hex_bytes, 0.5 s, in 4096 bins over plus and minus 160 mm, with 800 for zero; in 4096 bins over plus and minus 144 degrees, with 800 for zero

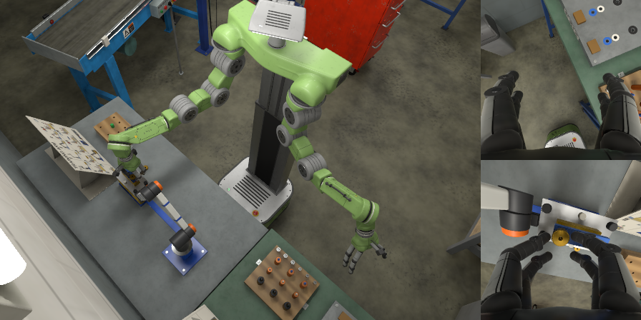R -433 1316 693, 0 100 0, -89 0 45, 31, tips 18 -23 147, 18 24 147, -18 23 147, -18 -23 147. L 524 1244 298, 23 87 -44, -92 5 -38, 126, tips 18 74 147, 18 -74 147, -18 -74 147, -18 74 147. Base. Camera 1505, 3 86 51, 100 -4 0

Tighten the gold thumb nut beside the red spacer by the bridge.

7FF7F27FF8007FE845F348018A87BD8007097998007137A28008ED7A2800800800800800800000800800800800800800800800800800800800800800800
